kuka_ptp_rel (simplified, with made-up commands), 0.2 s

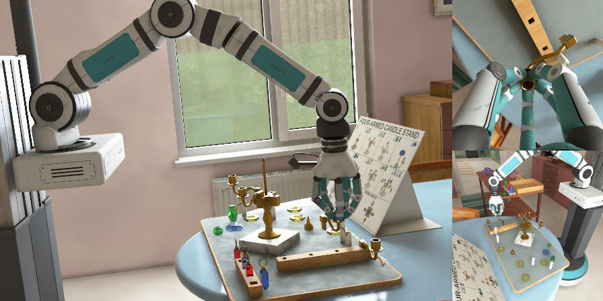R joints 10 53 77 3 50 -24, 695 -107 155, 1 3 -100, 98 21 1, 17, tips 0 -17 146, 16 -5 146, 10 13 146, -9 13 146, -15 -5 146. Torso joints 707. Base. Camera 434 -1369 543, 1 99 -17, 100 -3 -9

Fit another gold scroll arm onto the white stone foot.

PTP_REL {A1 -3.11, A2 -4.98, A3 5.28, A4 -0.67, A5 -0.36, A6 -4.81}
GRIP(1.8)
